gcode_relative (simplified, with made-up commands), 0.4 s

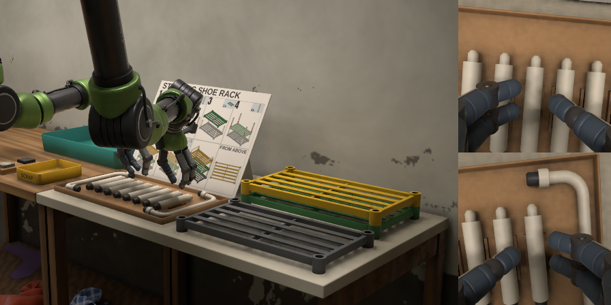R 548 51 70, 24 0 -97, -1 -100 0, 25, tips 0 -21 145, 12 20 147, -12 20 147. L 549 203 71, 29 0 -96, -1 -100 0, 24, tips 0 21 145, 12 -20 146, -12 -20 146. Base. Camera -673 -1201 541, 73 65 -22, 67 -75 1

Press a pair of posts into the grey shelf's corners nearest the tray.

T1 G91 G1 X4.6 Y-0.1 Z-8.8 A-0.1 B7.9 C0.0 S18.3
T1 M100 (thumb) 0.0 2.5 -0.9
T1 M100 (index) 0.0 -3.3 -0.5
T1 M100 (middle) 0.0 -3.3 -0.5
T2 G91 G1 X3.7 Y-0.3 Z-9.7 A-0.1 B8.0 C0.0 S14.8
T2 M100 (thumb) 0.0 -8.0 -2.2
T2 M100 (index) 0.0 5.6 -1.8
T2 M100 (middle) 0.0 5.6 -1.8
